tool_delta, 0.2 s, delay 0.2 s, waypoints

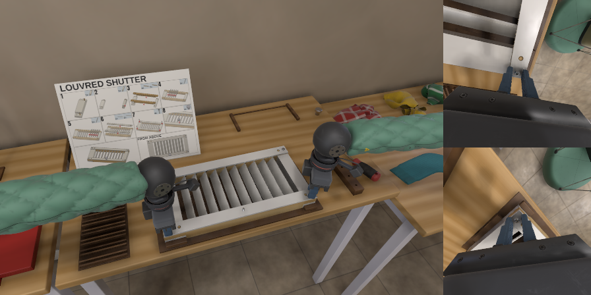R 272 675 507, 0 100 0, -22 0 -98, 20. L -140 675 386, 0 100 0, 26 0 -96, 20. Base. Camera 736, 0 70 72, 100 -1 0

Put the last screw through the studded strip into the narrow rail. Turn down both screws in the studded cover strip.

R500499501500500502481 L501500500500500501480 B500501500
